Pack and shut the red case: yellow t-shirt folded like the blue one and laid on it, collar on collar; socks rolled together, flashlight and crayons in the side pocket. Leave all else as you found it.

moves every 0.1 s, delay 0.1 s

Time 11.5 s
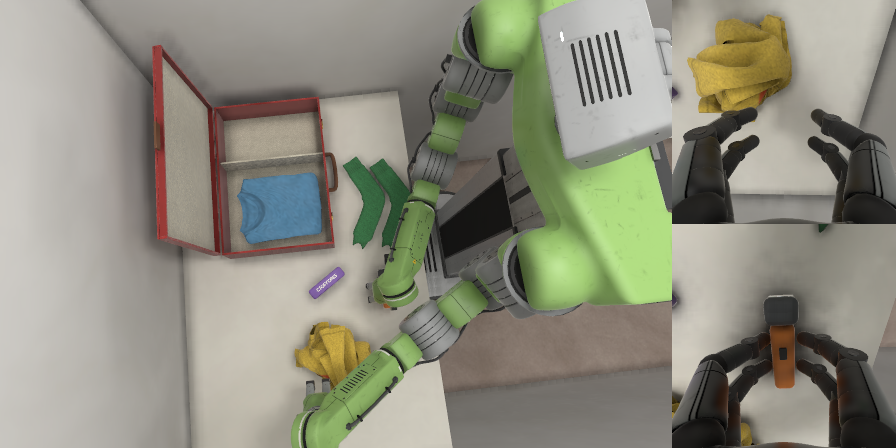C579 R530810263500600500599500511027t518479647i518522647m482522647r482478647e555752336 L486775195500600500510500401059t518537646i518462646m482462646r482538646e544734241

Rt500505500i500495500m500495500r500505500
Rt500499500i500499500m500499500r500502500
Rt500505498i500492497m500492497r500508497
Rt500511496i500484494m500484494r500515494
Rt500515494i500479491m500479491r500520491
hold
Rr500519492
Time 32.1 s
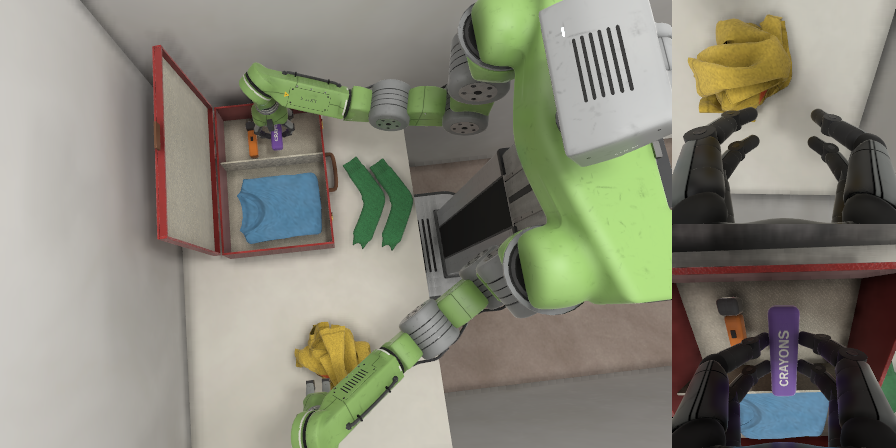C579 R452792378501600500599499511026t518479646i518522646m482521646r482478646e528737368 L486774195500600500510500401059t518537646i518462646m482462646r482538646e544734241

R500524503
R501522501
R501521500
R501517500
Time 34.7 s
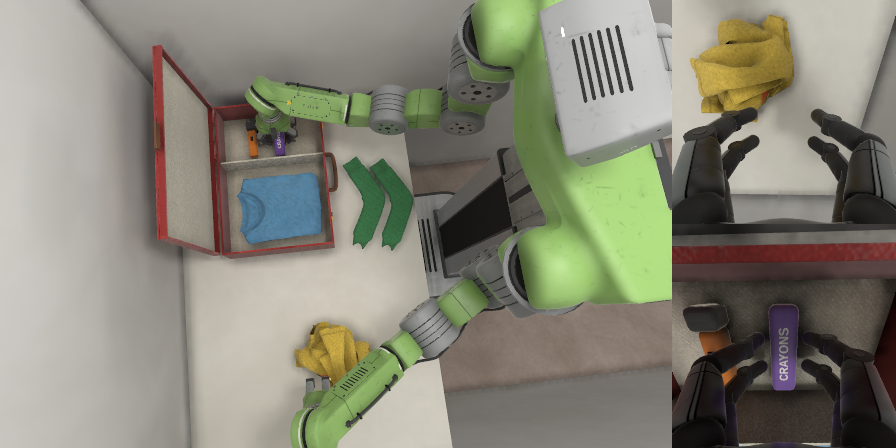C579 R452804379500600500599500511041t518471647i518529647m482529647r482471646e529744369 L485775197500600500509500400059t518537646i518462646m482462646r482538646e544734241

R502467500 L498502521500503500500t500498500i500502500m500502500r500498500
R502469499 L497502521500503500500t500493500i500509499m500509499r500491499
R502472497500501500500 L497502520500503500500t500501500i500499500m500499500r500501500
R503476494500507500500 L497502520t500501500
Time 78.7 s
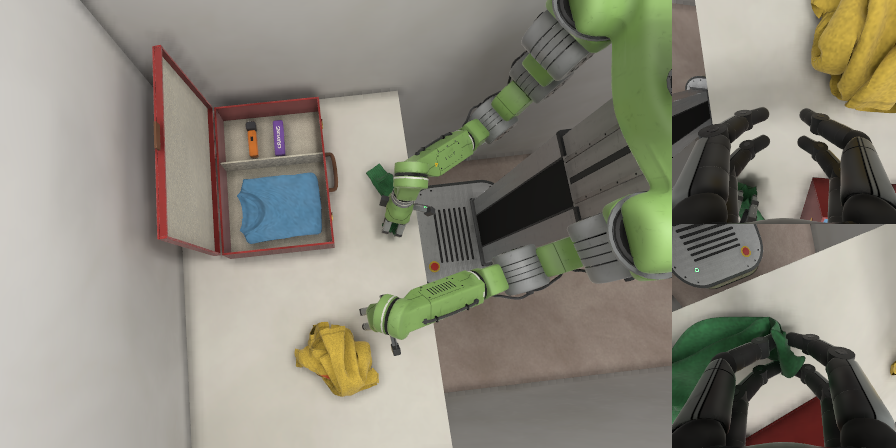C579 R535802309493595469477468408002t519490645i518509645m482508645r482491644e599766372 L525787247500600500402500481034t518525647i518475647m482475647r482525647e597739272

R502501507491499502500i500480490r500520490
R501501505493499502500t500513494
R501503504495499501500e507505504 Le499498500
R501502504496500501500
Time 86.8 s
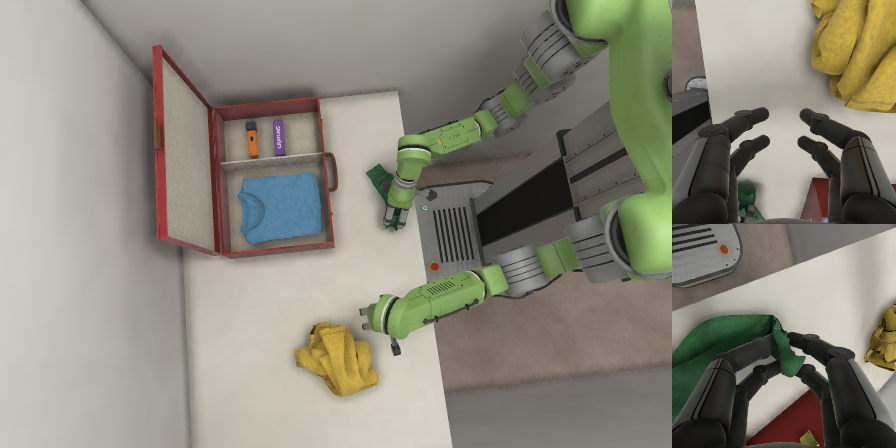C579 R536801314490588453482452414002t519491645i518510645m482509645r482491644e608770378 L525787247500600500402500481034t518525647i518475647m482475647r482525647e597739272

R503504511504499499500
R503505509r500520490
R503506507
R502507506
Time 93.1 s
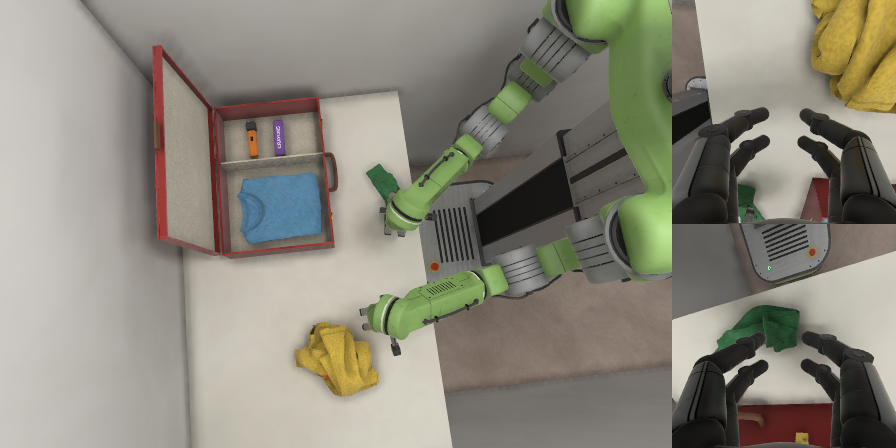C579 R536795315502599517487517402039t519472647i518528647m482528647r482472647e588752358 L525787247500600500402500481034t518525647i518475647m482475647r482525647e597739272

R504513499t500507498i500491498m500490498r500510498e501499500
R505516498501501500500t500504500i500496500m500496500r500504500e501501499
R505516498501501500500t500505499i500494499m500494499r500506499e501501499
R504516498501501500500t500500501i500501501m500500501r500500501e501501499
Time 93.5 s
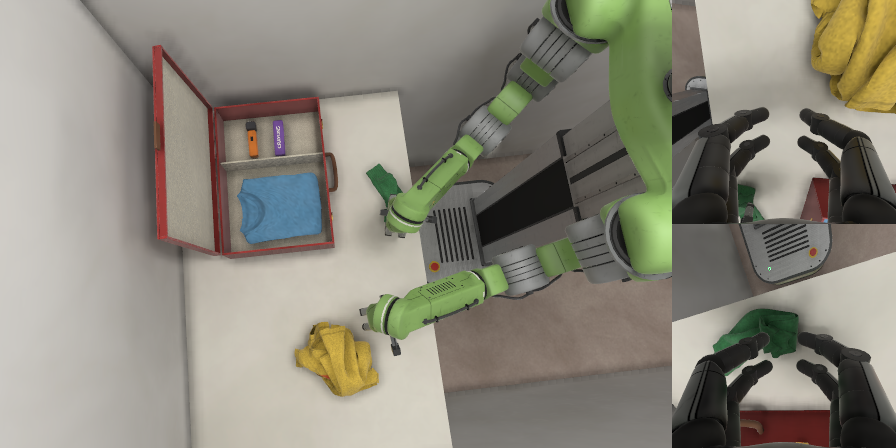C579 R537799315503598518486518403028t519478646i518522646m482522646r482479646e588753358 L525787247500600500402500481034t518525647i518475647m482475647r482525647e597739272

R504516498501500500500t500502500i500497500m500497500r500503500e501500499
R503514499501500500500t500507498i500490497m500490497r500510497e500500499
R502511500t500501500i500498500m500498500r500502500
R501510501501500500500t500506498i500491497m500491497r500509497
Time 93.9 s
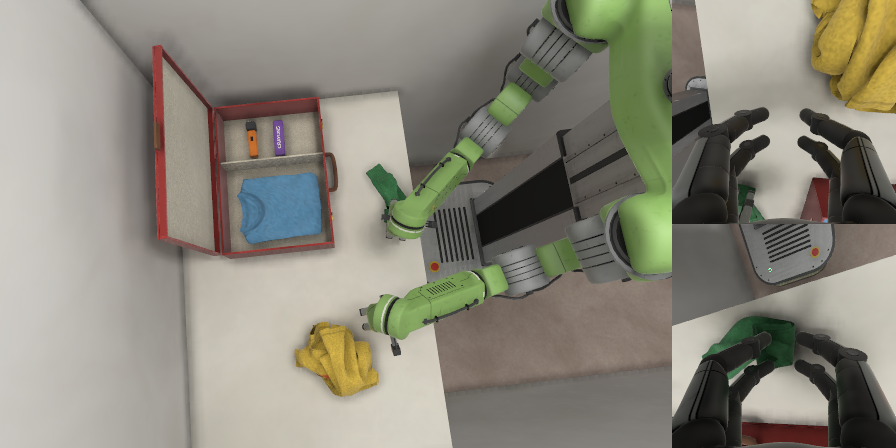C579 R539805314503598520485521403022t519480646i518519646m482518646r482482646e588753358 L525787247500600500402500481034t518525647i518475647m482475647r482525647e597739272

R500509501t500507498i500491497m500490497r500510497
R501509500t500505499i500493498m500493498r500507498
R501509500t500498501i500503502m500503502r500496502
R501507501t500493503i500510504m500511504r500489504
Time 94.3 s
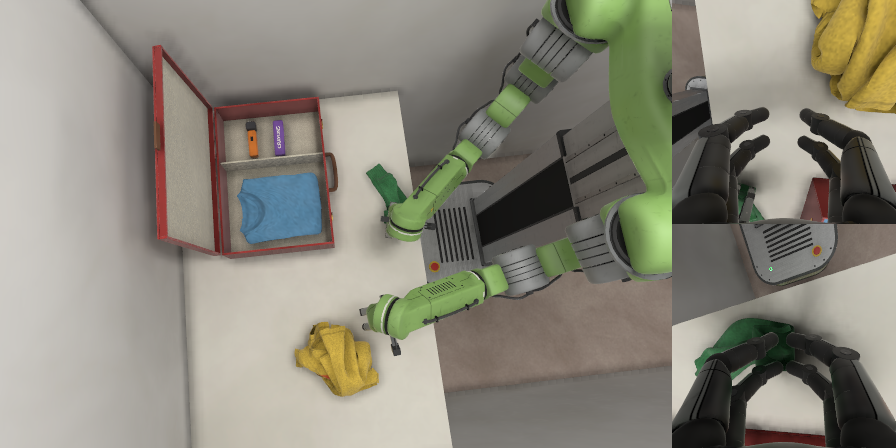C579 R539809314503598522485522403006t519488644i518509643m482508643r482492643e588755357 L525787247500600500402500481034t518525647i518475647m482475647r482525647e597739272

Rt500493502m500511503r500488503
Rt500494502r500489503
Rt500496501r500491502
Rt499497501i500502500r500493502
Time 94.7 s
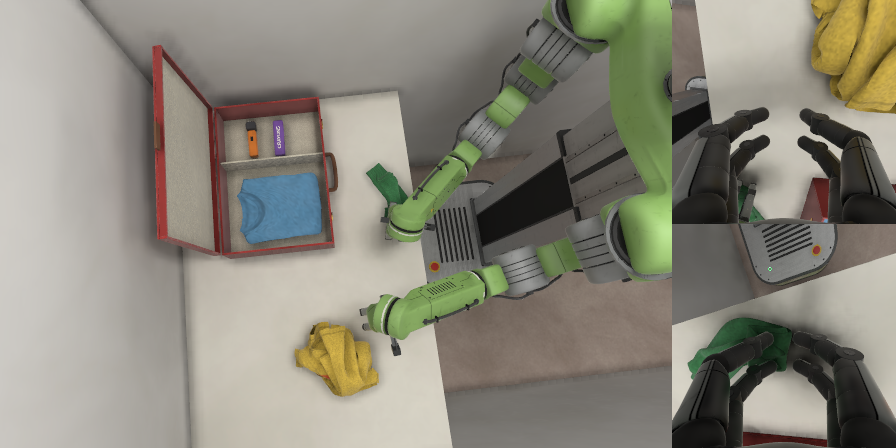C579 R539810313503598521485522403022t519481646i518518646m482519646r482482646e588755357 L525787247500600500402500481034t518525647i518475647m482475647r482525647e597739272

Ri500501500
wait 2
Rt500501500r500499500
R501503501500500500500t500504499i500495499m500495499r500506499
R501503502t501511496i500486495m500486495r500516495
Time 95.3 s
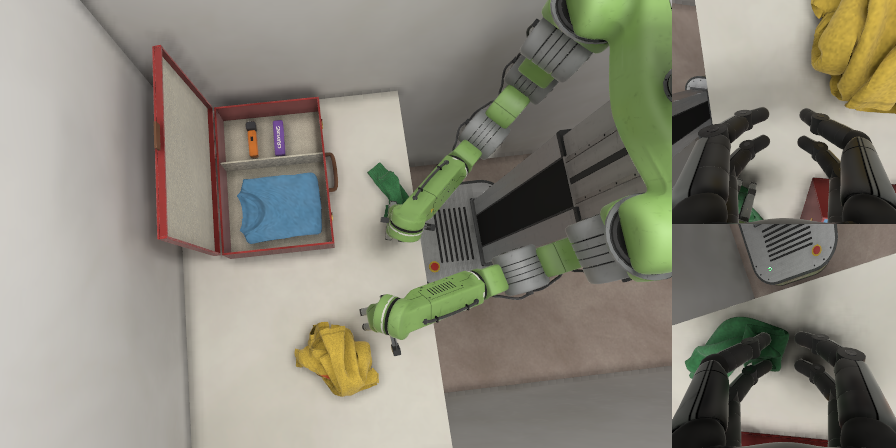C579 R539810313503598522485522403025t518478647i518520646m482520646r482477647e588755357 L525787247500600500402500481034t518525647i518475647m482475647r482525647e597739272

R501503503t500517494i500478491m500478491r500524491
R501503503500499500500t500517494i500479491m500479491r500523490
Rt500512496i500485494m500485494r500516493
R501502502t500510496i500487495r500512495
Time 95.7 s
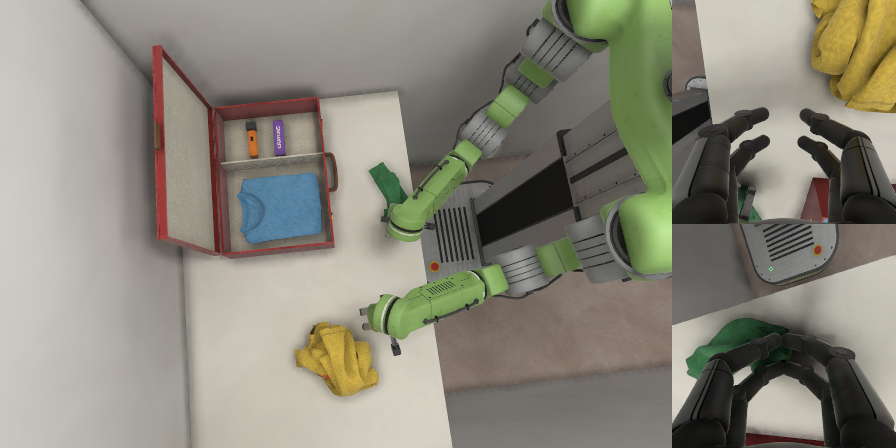C579 R539810314503598522486522403000t518490643i518505641m482505641r482494641e588755358 L525787247500600500402500481034t518525647i518475647m482475647r482525647e597739272

R501503503500499500500t500511496m500487495r500513495
Ri500486494r500514494
R501503504m500486494
R501503504500499500500t500512495i500485493r500515493
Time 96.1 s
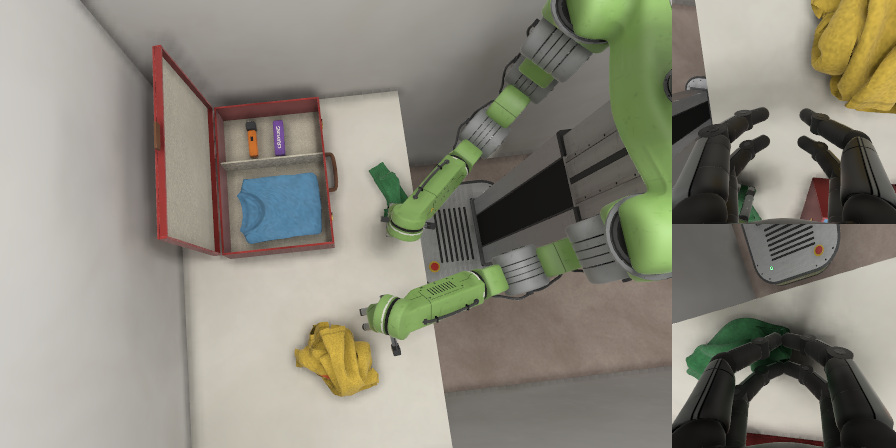C579 R539810314503598522487522403000t518491644i518505643m482505642r482494642e588755358 L525787247500600500402500481034t518525647i518475647m482475647r482525647e597739272

R501504504m500485493
Ri500484493
R501504504500499500500t500513494i500484492r500516492
Rm500484492
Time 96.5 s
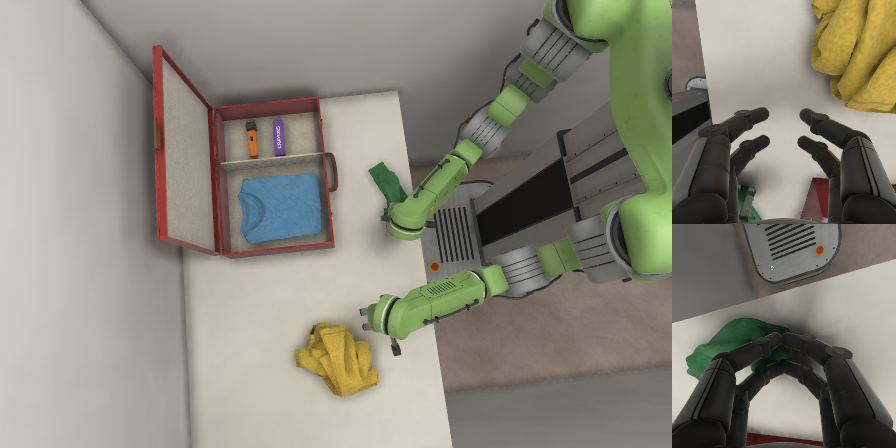C579 R539810315503598522488522403000t518491645i518505643m482505643r482494643e589755358 L525787247500600500402500481034t518525647i518475647m482475647r482525647e597739272

hold
Ri500484492
R501504502
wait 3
R501502502i500485492m500485492r500515493
R501500502t500512495i500486493m500486493r500514494
R501498502t500508497i500491496m500491496r500509496
R501497502t500499500i500502501m500502501r500499501
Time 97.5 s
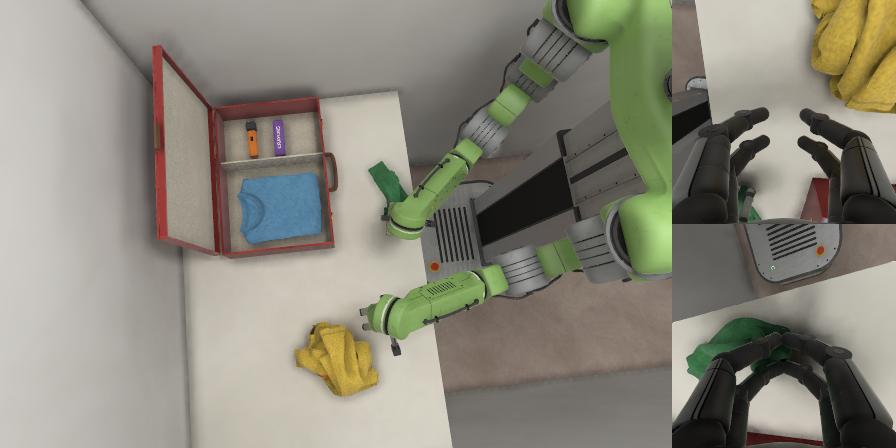C579 R539810315503597522489522403000t518491645i518505643m482504643r482494643e589755359 L525787247500600500402500481034t518525647i518475647m482475647r482525647e597739272

R501497501501500500500t500492501i500511503m500512503r500490503
R501497500503500500500t500494502i500510503m500510503r500492503
R500497500504500500500t500489501i500514502m500512502r500488502
R501497500504500500500t500497501i500506501m500505501r500495501
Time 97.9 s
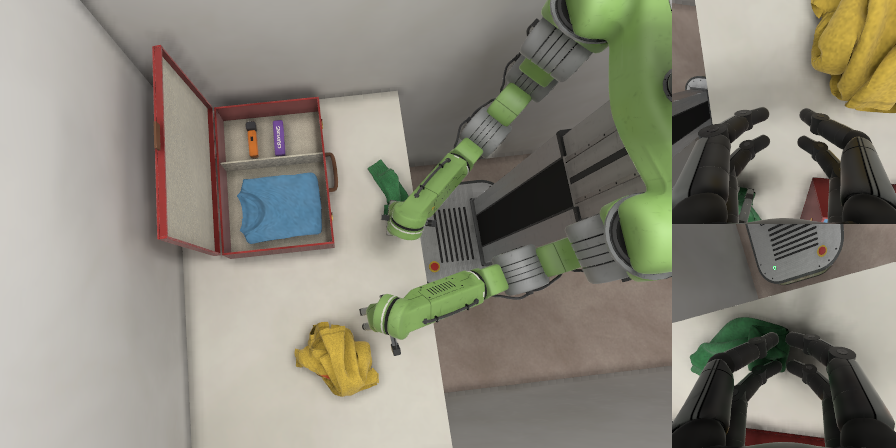C579 R539808316503597524489524404010t518486646i518512646m482512645r482488646e589754358 L525787247500600500402500481034t518525647i518475647m482475647r482525647e597739272

R500496500504500500500t500494500i500507500m500508500r500492500
R501496499504500499500t500498500i500503500m500503500r500497500
R501497500504500499500t500494500i500506500m500507500r500493500
R501498500504500500500
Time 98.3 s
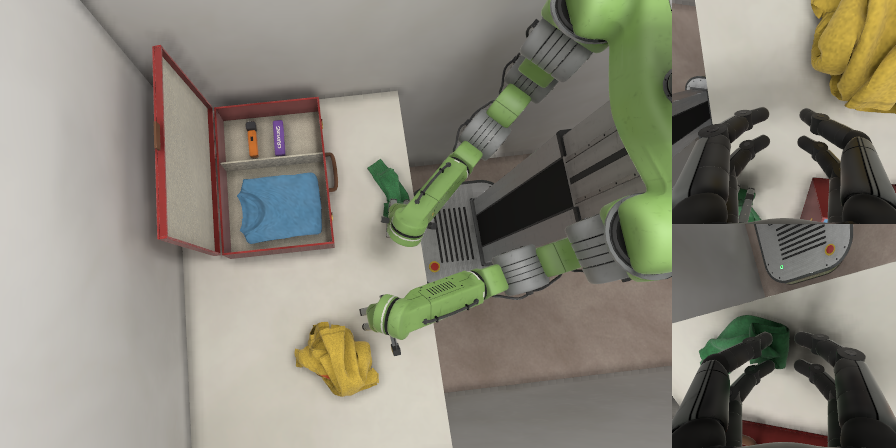C579 R539806315503595530489530405025t518479647i518520646m482520646r482480647e587752355 L525787247500600500402500481034t518525647i518475647m482475647r482525647e597739272

R500499501503500500500
hold
hold
R501501501
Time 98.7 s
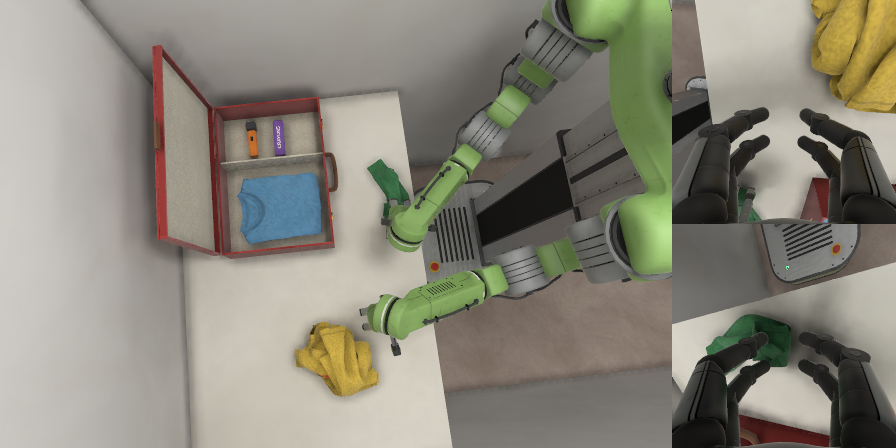C579 R539805315504594534489534407033t518475647i518525647m482525646r482475647e586750354 L525787247500600500402500481034t518525647i518475647m482475647r482525647e597739272

hold
R500503504500502500500e500497502
R500505508500504500500e500496504 Le499499500
R499506510500505500500e500498505
R499506509499504500500e501499505 Le499501500
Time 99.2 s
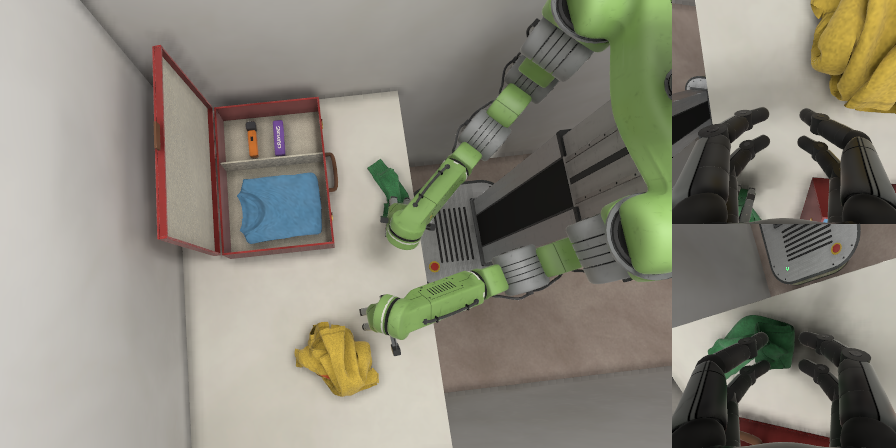C579 R539806317505594534486534407033t518475647i518525647m482525646r482475647e586749354 L525787247500600500402500481034t518525647i518475647m482475647r482525647e597739272

R500506506499503500500
R501506503
R501506500
R501506500
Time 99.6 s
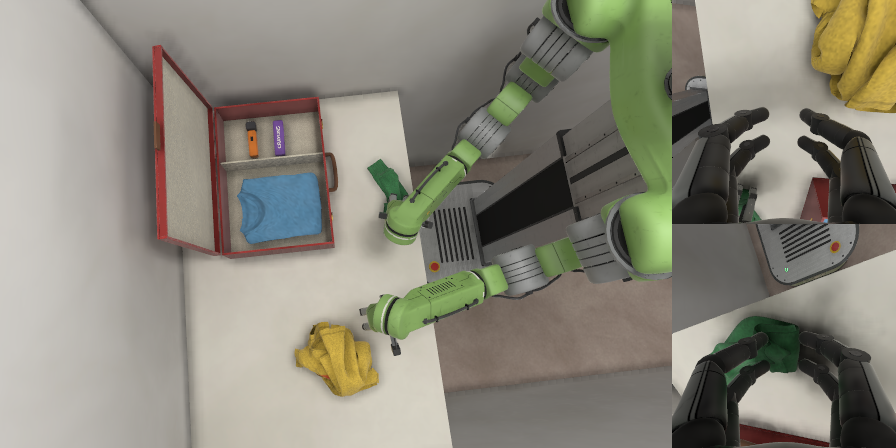C579 R539809319507594533482533407033t518475647i518525647m482525646r482475647e586750356 L525787247500600500402500481034t518525647i518475647m482475647r482525647e597740272

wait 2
Rm500501501
Ri500502501
hold
Rm500502501
hold
Rt500502500i500500501m500500501r500502500
R501503503t500507498i500491498m500491498r500510498
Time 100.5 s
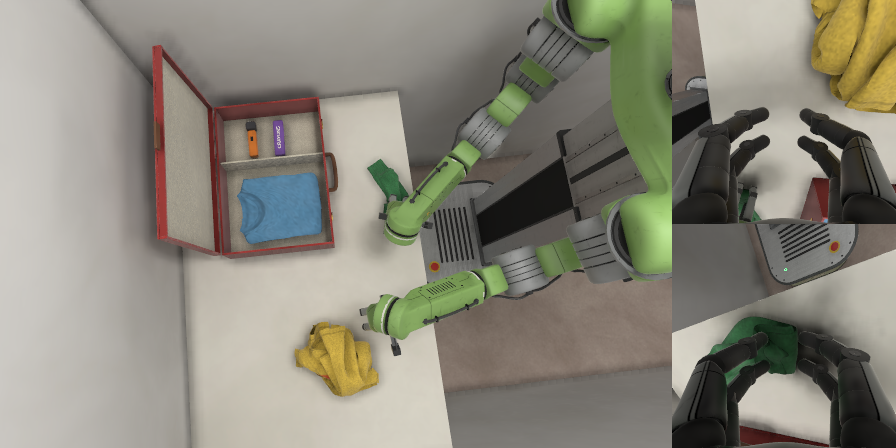C579 R539809319506594532482533407033t518475647i518524646m482524646r482475647e586750356 L525787247500600500402500481034t518525647i518475647m482475647r482525647e597740272

R501503503500500500500t500514496i500482494m500482494r500519494
R501503504t500518493i500474490m500474490r500525490
R501502503499500501500t500515494r500521491
R501501503498500501500t500508498i500490497m500488496r500512496
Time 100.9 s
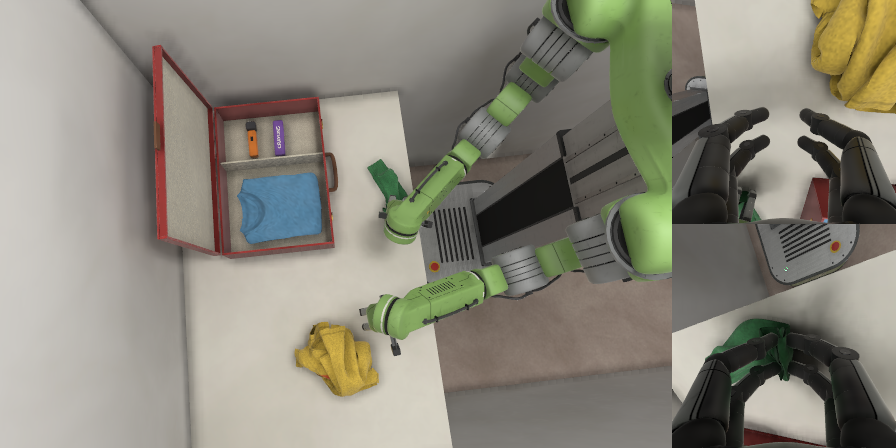C579 R539810320506594532482533407004t518488643i518508642m482509642r482489643e587751356 L525787247500600500402500481034t518525647i518475647m482475647r482525647e597740272

R502501503t500505499i500495499m500493498r500508498
R502501504496500500500t500507498i500492497m500490497r500511496
R501501504492500501500t500509497i500489496m500488496r500513495
R501501504491500502500i500490496
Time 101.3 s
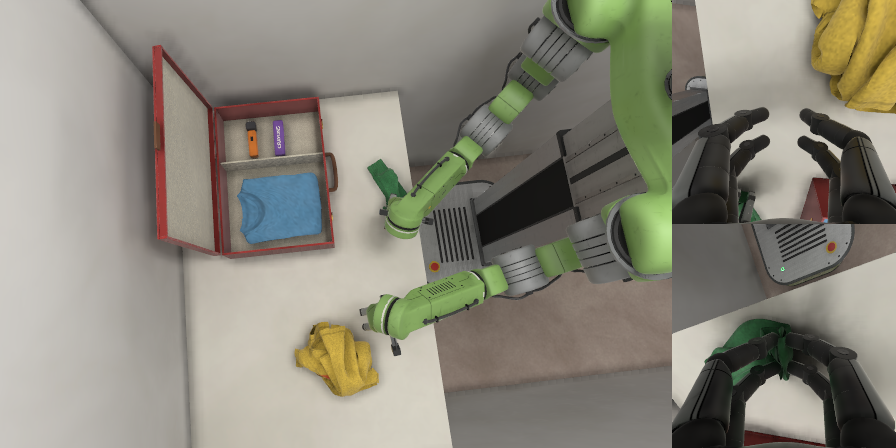C579 R539810321505596527482528406004t518488644i518508643m482510643r482489644e588752359 L525787247500600500402500481034t518525647i518475647m482475647r482525647e597740272

R501500504490500502500t500510496i500487495m500486494r500515494
R502499504488500502500t500510496
R501499505487500503500
R501500505486500503500i500486494m500485493r500516493
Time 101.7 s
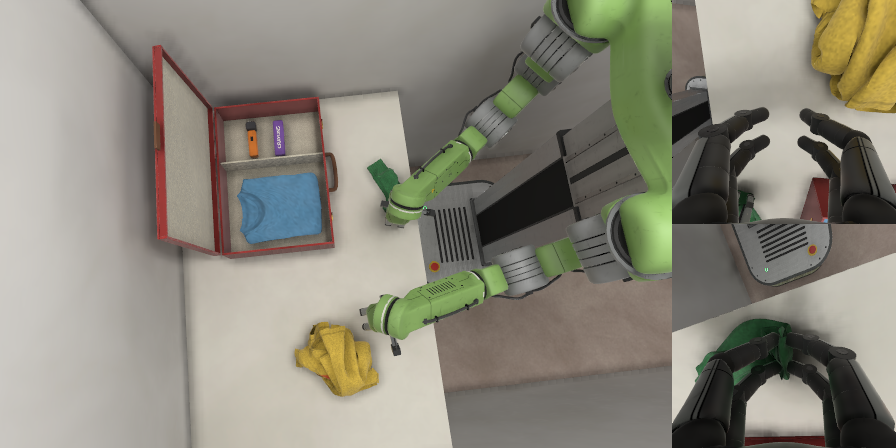C579 R539809322502599512482512402003t519489644i518508643m482510644r482489644e593755365 L525787247500600500402500481034t518525647i518475647m482475647r482525647e597740272

R501499504486500503500i500487494m500486494r500515494
R501500503491500502500t500509497i500488495r500514495
Rt500508497i500489495m500487495r500512495
R501501500i500490496m500488495r500511496
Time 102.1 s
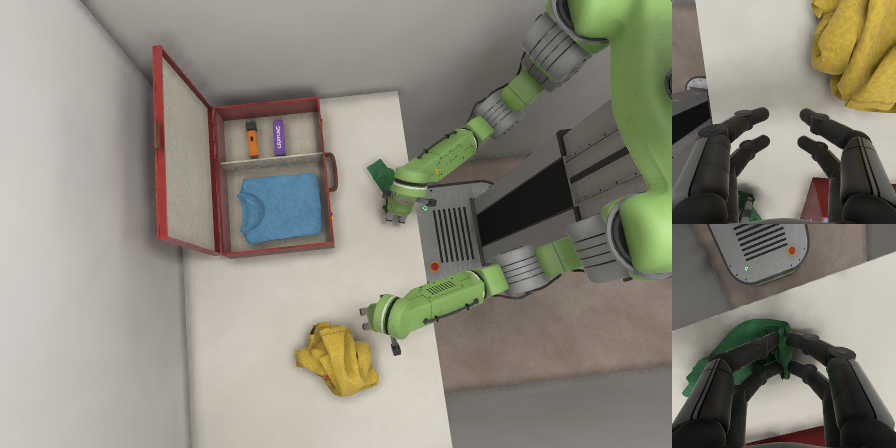C579 R539808323499600496481496402003t519489645i518509644m482510644r482490644e599759372 L525787247500600500402500481034t518525647i518475647m482475647r482525647e596740271

Rt500505498i500493498m500491497r500508497
Rt500503499i500496499m500494498r500505499
Rt500502500i500498500m500496499r500502500
Rt500501500i500499500m500498499r500501500
Ri500500501m500499500r500501500
Rt500500501r500501500
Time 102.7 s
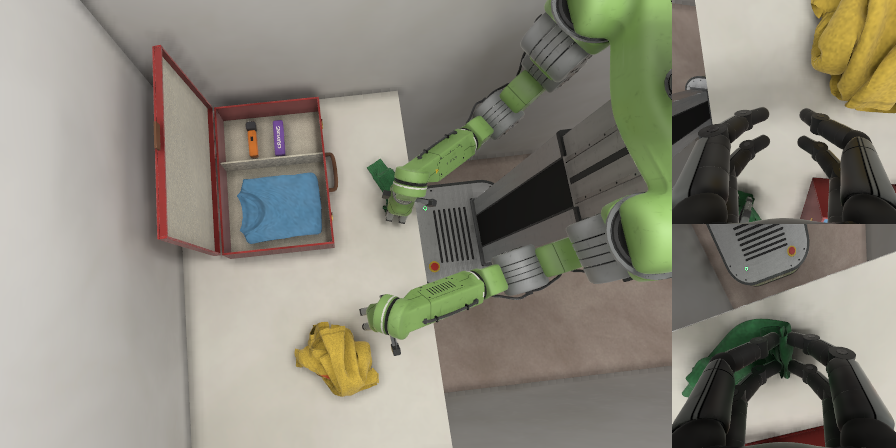C579 R539808322499600497481496402005t519489646i518510645m482511645r482489645e599759372 L525787247500600500402500481034t518525647i518475647m482475647r482525647e596740272

Rt500504499i500495498m500493498r500505498
Rt500510496i500485493m500485493r500514494
Rt500516492i500478488m500477488r500522489
Ri500478489
Rm500478489
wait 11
R501501501499500500500
R501497503497499500500
R501493505496497501500
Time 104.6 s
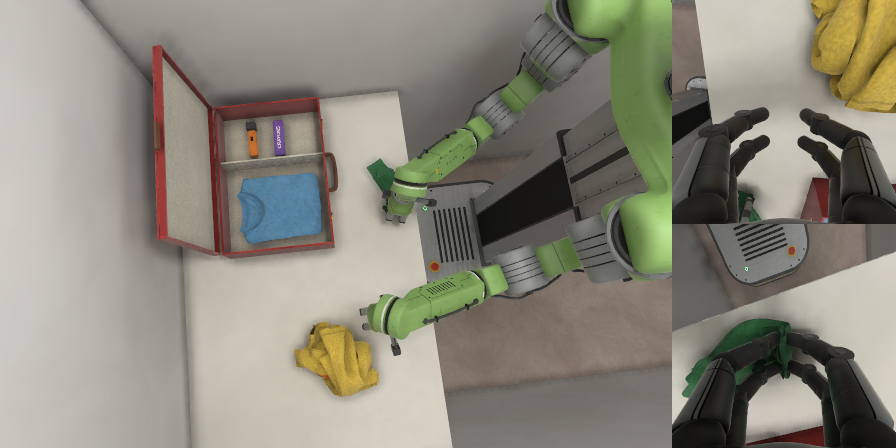C579 R539808322499600496481496402003t519490645i518509645m482510645r482490645e599759372 L525787247500600500402500481034t518525647i518475647m482475647r482525647e596740272

R501490506496496501500
R502490507495496501500
R501491510491495501500
R501493513488493501500
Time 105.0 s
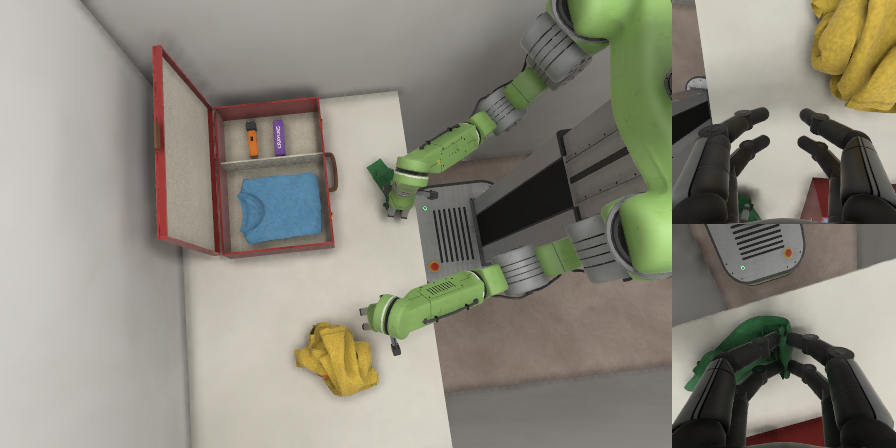C579 R539804324498599490486490401003t519490645i518509645m482510645r482490645e602758374 L525787247500600500402500481034t518525647i518475647m482475647r482525647e596740271

R500493514486491501500
R500494513486491501500
R500497512488493501500
R499501511489494500500
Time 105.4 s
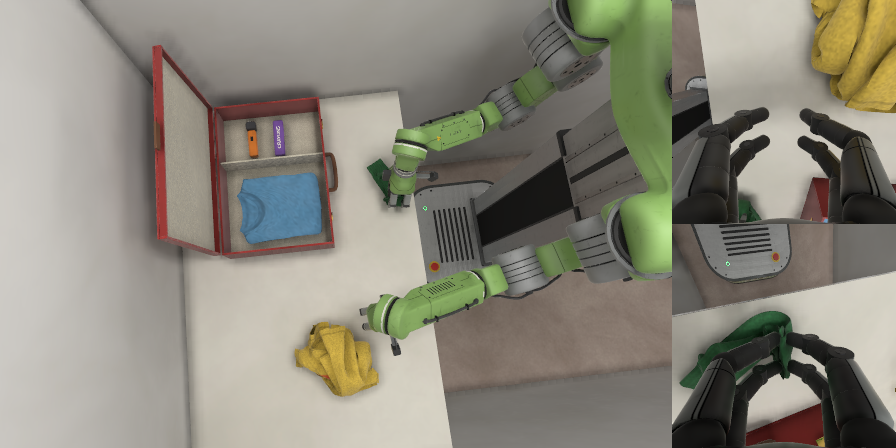C579 R539801329499596471498471404003t519490645i518509645m482510645r482491645e608759378 L525787247500600500402500481034t518525647i518475647m482475647r482525647e596740271

R498503510490494500500
R498503510491495500500
R499503510491495499500
R499504509491495499500e497506497
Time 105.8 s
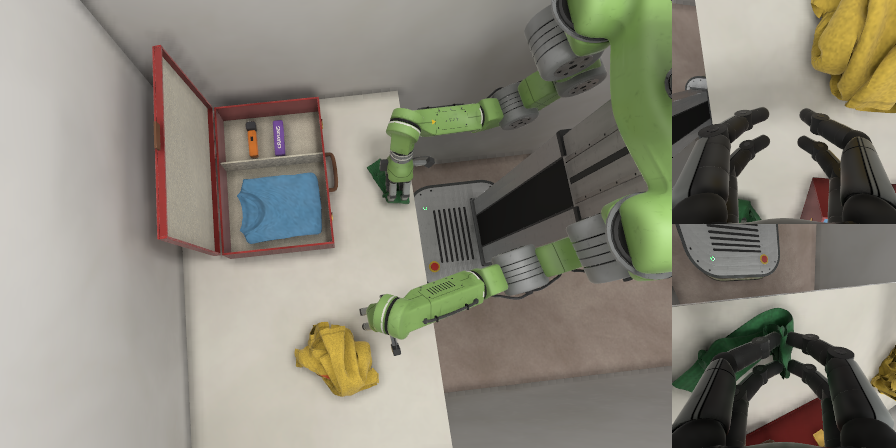C579 R538801333502590457505457410003t519490645i518509645m482510646r482491645e611759378 L525787247500600500402500481034t518525647i518475647m482475647r482525647e596740271

R499505508494495500500e495507498
R499507506498495500500e495505499 Le500495500
R498508505500496500500e494500499
R498509505501496500500e494500499
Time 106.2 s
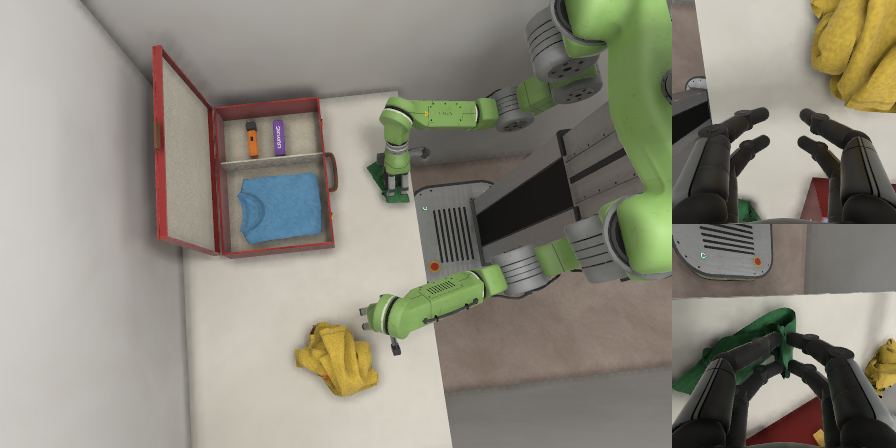C579 R538803336507586450511449415002t519491645i518509645m482510646r482491645e609761377 L525787247500600500402500481034t518525647i518475647m482475647r482525647e596740271

R499509506501496500500
R499508505500496500500
R499505503
hold
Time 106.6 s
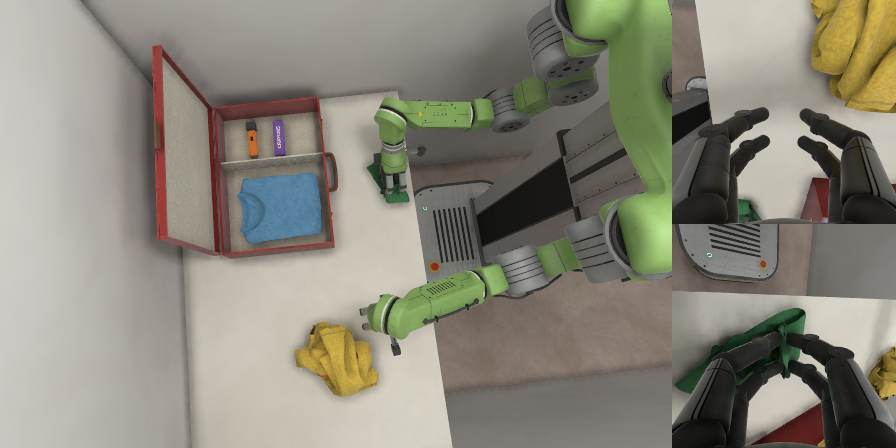C579 R537806338510586450516449415002t519491645i518509645m482510646r482491645e607762376 L525787247500600500402500481034t518525647i518475647m482475647r482525647e597739272

R501501501
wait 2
Ri500479489
Rm500478489
Rt500513494i500480490m500479490r500519491
R501500500t500509496i500485493m500485493r500513494
R501499501t500501499i500497498m500496498r500502499
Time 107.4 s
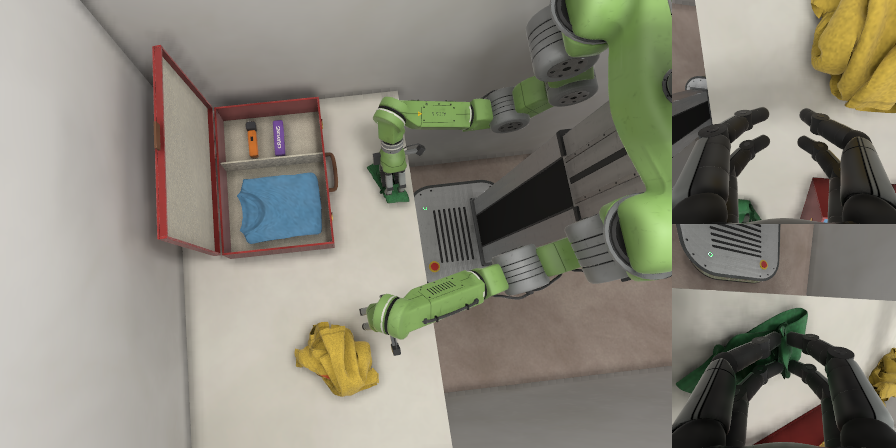C579 R537806339510586450516449415003t519490645i518509645m482510646r482491645e607762376 L525787247500600500402500481034t518525647i518475647m482475647r482525647e597739272

Rt500493501i500507501m500506501r500492502
Rt499492501i500509501m500508501r500491502
Rt499492502i500509502m500508501r500491502
Rt500497501i500505501m500504500r500496501
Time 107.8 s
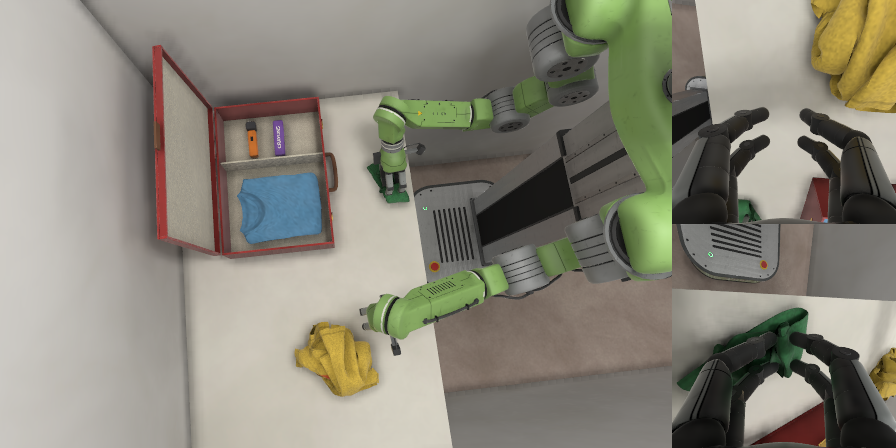C579 R537806339510586450517450415016t518484646i518516646m482516647r482484646e607761376 L525787247500600500402500481034t518525647i518475647m482475647r482525647e597739272

Ri500501500m500501500r500499500
R500500500t500498500i500502500m500502500r500498500
hold
hold
hold
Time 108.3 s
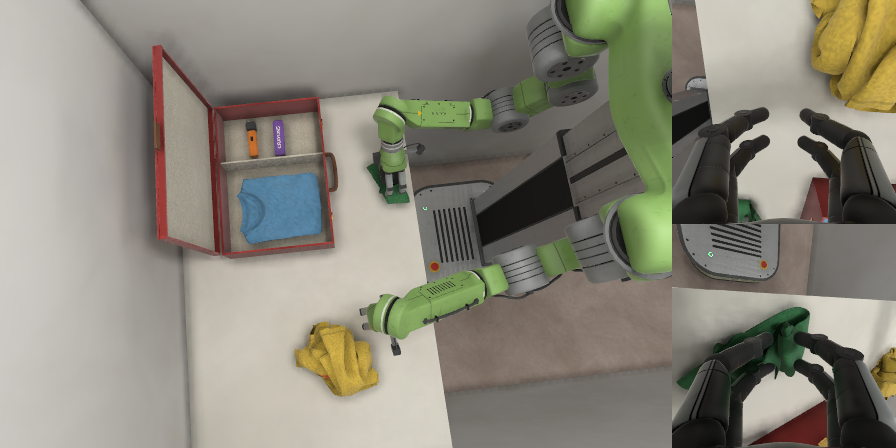C579 R537806339510586450517450415023t518480647i518519647m482519647r482480647e607761376 L525787247500600500402500481034t518525647i518475647m482475647r482525647e597739272

Rt500498500i500502500m500502500r500498500
R501500500t500496500i500504500m500504500r500496500
hold
R501500501
hold
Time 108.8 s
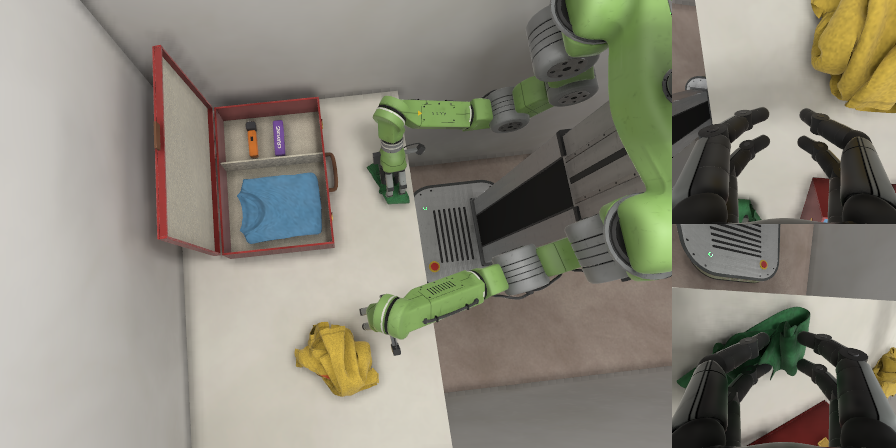C579 R537805339510586450517450415031t518476647i518523647m482523647r482476647e607761376 L525787247500600500402500481034t518525647i518475647m482475647r482525647e597739272

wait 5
R501500499
hold
hold
hold
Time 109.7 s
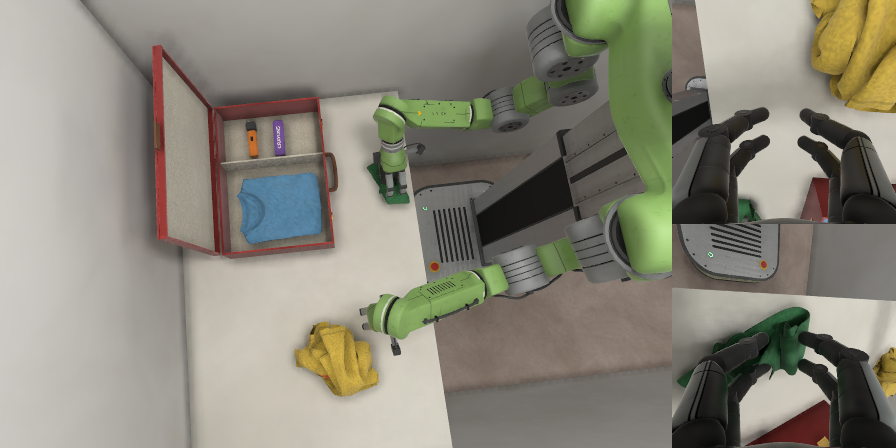C579 R537805339510586450517450415032t518476647i518524647m482524647r482476647e607761376 L525787247500600500402500481034t518525647i518475647m482475647r482525647e597739272

R500499504503500501500t500499500i500502500m500501500r500499500
R500498507506500502500t500498500m500502500r500498500
R500497509507500502500t500497500i500503500m500503500r500497500
R499496508508500501500t500498500i500501500m500502500r500498500
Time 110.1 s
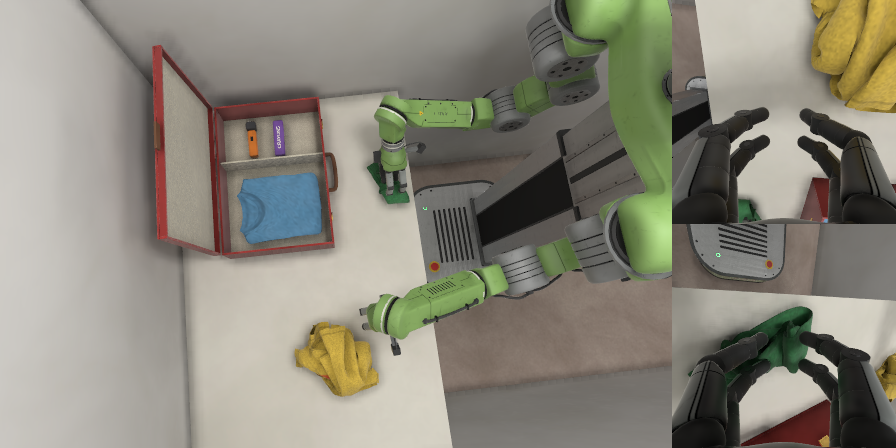C579 R536804341508589455517454413035t518475647i518525647m482525647r482475647e607761376 L525787247500600500402500481034t518525647i518475647m482475647r482525647e597739272

R499492505511499502500i500502500m500502500
R500488502514499503500t500499500r500499500
R500485500516499503500
R500485499516499503500
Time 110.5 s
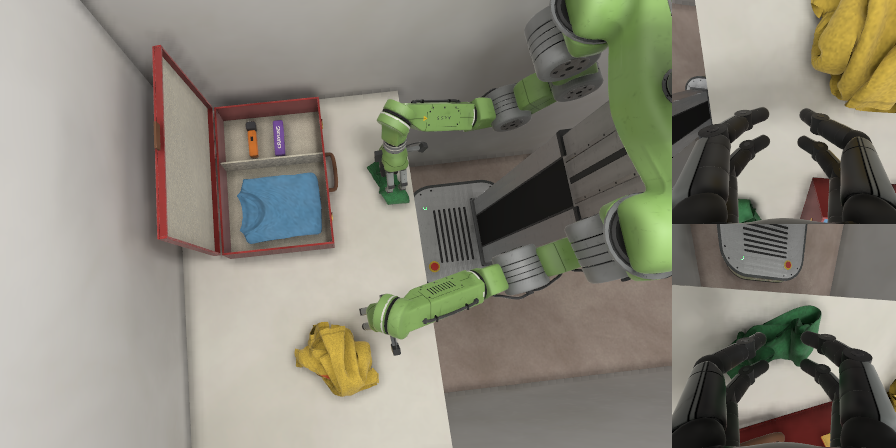C579 R536800343506595471519470406038t518473647i518527647m482527647r482473647e606759376 L525787247500600500402500481034t518525647i518475647m482475647r482525647e597739272

R501490493515498504500
R502495487515498504500
R502498484514498503500
R503499484514499503500
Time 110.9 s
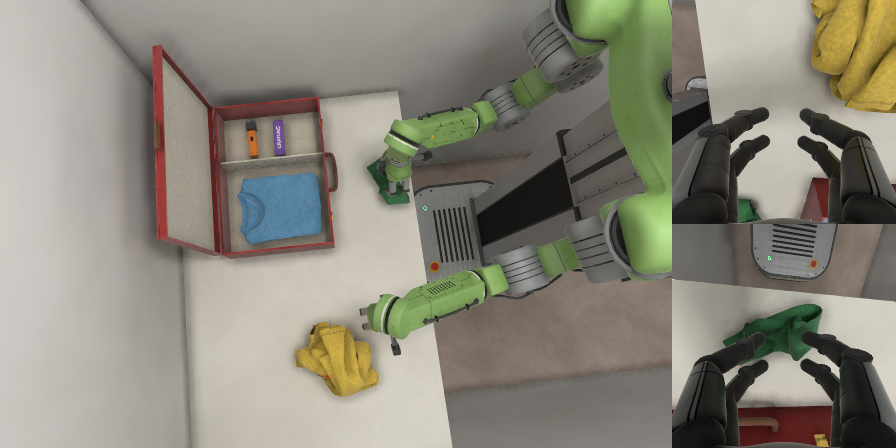C579 R536796340501600493522493403039t518472647i518528647m482528647r482473647e603756376 L525787247500600500402500481034t518525647i518475647m482475647r482525647e597739272

R503499484514499503500
R503499485513498503500
R502500490508499502500
hold
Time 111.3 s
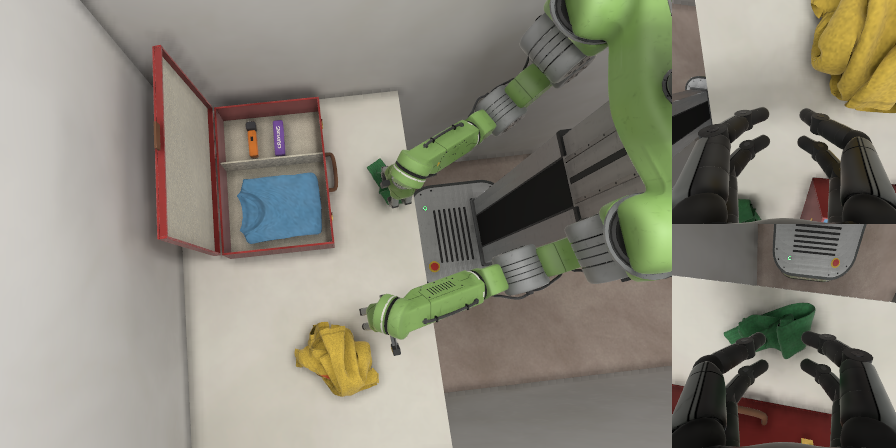C579 R536796334497599512524513404039t518472647i518528647m482528647r482473647e599753372 L525787247500600500402500481034t518525647i518475647m482475647r482525647e597739272

hold
hold
hold
R502506498503501501500
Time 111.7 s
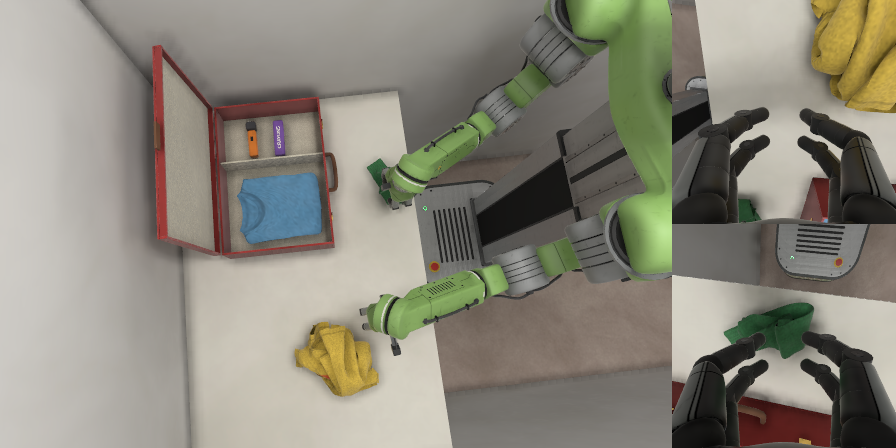C579 R536796334496599513524514404039t518472647i518528647m482528647r482473647e598753371 L525787247500600500402500481034t518525647i518475647m482475647r482525647e597739272

R504512494507502502500
R504516493510502502500
R504516493510502502500
R504516493509502503500
